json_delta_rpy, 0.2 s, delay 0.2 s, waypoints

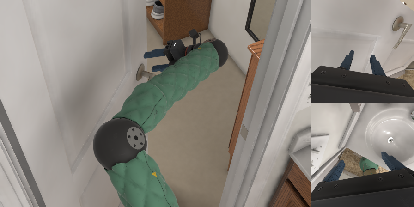R 795 15 1195, 0 0 -100, 0 -100 0, 110. L 810 678 1150, -4 89 -45, -4 -45 -89, 48. Camera -144 375 2328, 56 17 -81, 30 -95 1

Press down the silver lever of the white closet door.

{"right": {"position": {"x": 0.3, "y": 0.5, "z": -7.4}, "rotation": {"roll": 0.1, "pitch": -0.1, "yaw": 0.0}}, "left": {"position": {"x": -1.0, "y": 0.4, "z": -7.2}}}
